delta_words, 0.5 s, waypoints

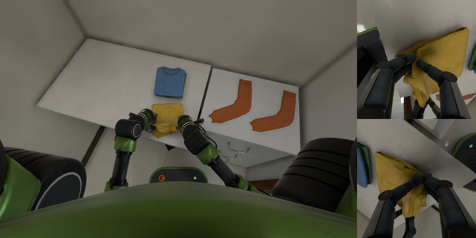R 17 732 287, -13 93 34, 33 36 -87, 0, tips 0 -5 142, 12 2 143, -12 11 146. L -130 740 298, 13 98 17, 38 -21 90, 0, tips 0 8 142, 12 -8 145, -12 -9 145. Base. Camera 1572, 0 91 40, 100 0 0

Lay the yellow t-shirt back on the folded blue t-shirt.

R right 0t500514493i500492496m500485493 L left 1 down 20 near 1 tipnear 6 cw 1 tipleft 6t500486493i500512495m500513495 B500500500
